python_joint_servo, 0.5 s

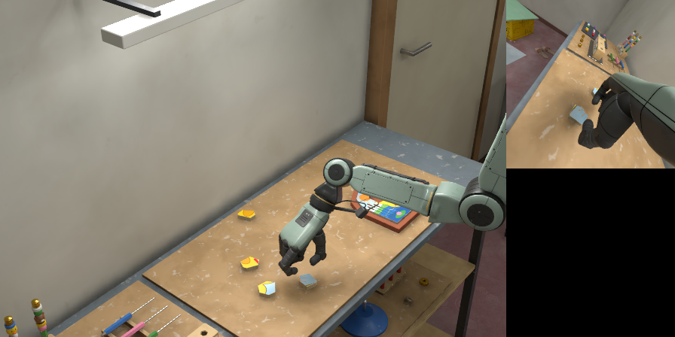R joints -15 5 90 33 -77 -64, 489 234 49, 0 0 -100, 24 97 0, 24, tips 22 27 129, 23 86 130, 8 53 89, -14 48 80. Torso joints 778. Base. Camera -359 1302 1227, 58 -61 -54, -74 -68 -2
arm.servo_j([-0.269, 0.081, 1.565, 0.571, -1.337, -1.109])
arm.gripper.move(0.024)
arm.move_thumb(0.022, 0.027, 0.129)
arm.move_index(0.023, 0.086, 0.130)
arm.move_middle(0.008, 0.053, 0.089)
arm.move_ring(-0.014, 0.048, 0.080)
torso.move(0.778)
base.move(0.000, 0.000, 0.000)

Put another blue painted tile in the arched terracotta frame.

arm.servo_j([-0.291, 0.046, 1.530, 0.575, -1.267, -1.129])
arm.gripper.move(0.023)
arm.move_thumb(0.022, 0.028, 0.128)
arm.move_ring(-0.014, 0.048, 0.079)
